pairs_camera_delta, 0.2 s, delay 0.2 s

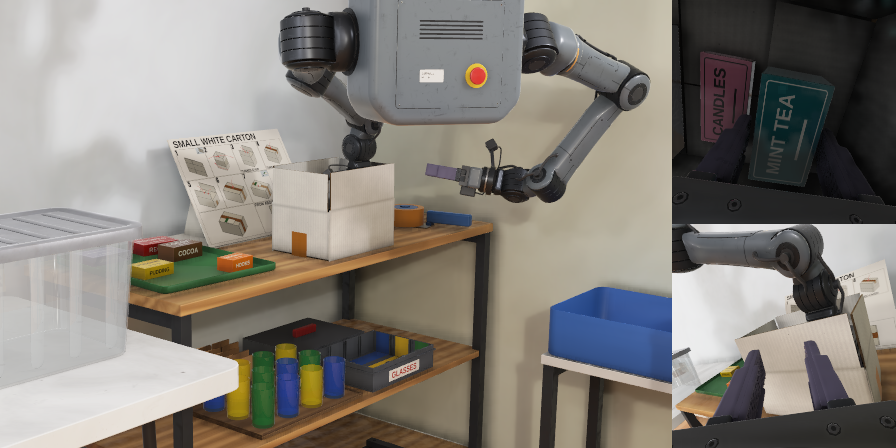R 234 -131 2535, -97 -18 16, 17 -2 99, 40. L 55 9 2671, -2 98 19, 63 -14 76, 63. Base. Camera 551, 1 -98 -19

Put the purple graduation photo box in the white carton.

R: position x=+0 y=+0 z=+0 rotation rx=+0.1 ry=+0.0 rz=+0.0 | L: position x=+1 y=-84 z=-16 rotation rx=+0.1 ry=+0.0 rz=-0.3 | base forward=+0 left=+0 turn_left=+0.0
